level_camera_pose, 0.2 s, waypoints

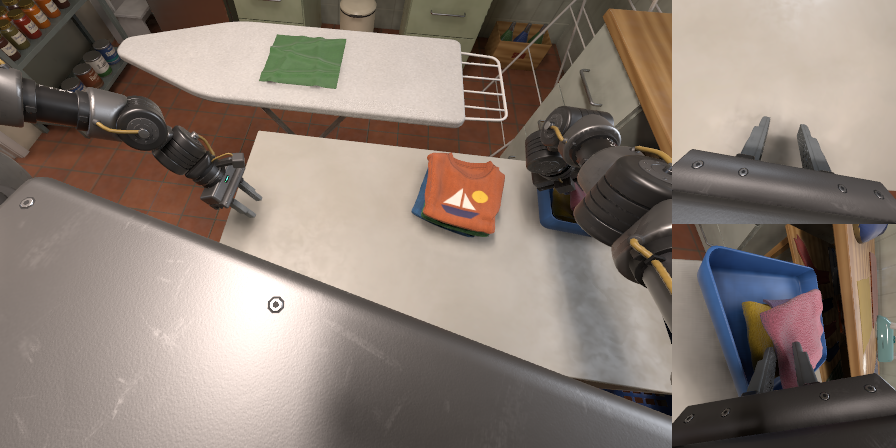R 605 623 406, 76 65 -2, 64 -76 -13, 24. L -208 635 362, 49 86 -11, -21 0 -98, 39. Base. Camera 1479, 0 90 44, 100 0 0
R651656352576565498564424487024 L448659340549586489479500402039 B500500500

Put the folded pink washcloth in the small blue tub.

R648653352576565498564424487028
